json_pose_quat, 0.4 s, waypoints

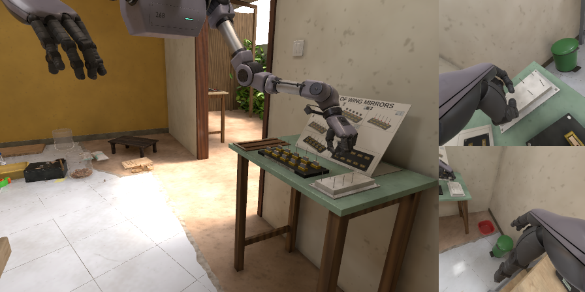R 455 -447 374, -8 16 -98, 93 37 -1, 96, tips 15 -12 123, 26 105 124, 5 106 125, -16 106 122, -40 102 103. L 614 295 85, 1 0 -100, -93 36 -1, 3, tips 15 -33 109, 22 -59 109, 5 -44 74, -11 -40 66, -27 -38 60. Base. Camera 985 -562 384, -72 62 -30, 65 76 1
{"right": {"position": [0.455, -0.447, 0.374], "rotation": [0.078, -0.559, -0.824, -0.047], "gripper": 0.096, "thumb": [0.015, -0.012, 0.123], "index": [0.026, 0.105, 0.124], "middle": [0.005, 0.106, 0.125], "ring": [-0.016, 0.106, 0.122], "little": [-0.040, 0.102, 0.103]}, "left": {"position": [0.614, 0.295, 0.085], "rotation": [0.002, -0.564, 0.826, -0.002], "gripper": 0.003, "thumb": [0.015, -0.033, 0.109], "index": [0.022, -0.059, 0.109], "middle": [0.005, -0.044, 0.074], "ring": [-0.011, -0.040, 0.066], "little": [-0.027, -0.038, 0.060]}, "base": [0.000, 0.000, 0.000]}

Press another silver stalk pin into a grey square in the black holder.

{"right": {"position": [0.454, -0.448, 0.374], "rotation": [0.078, -0.558, -0.825, -0.046]}, "left": {"rotation": [0.001, -0.564, 0.826, -0.001]}, "base": [0.072, -0.006, 0.000]}
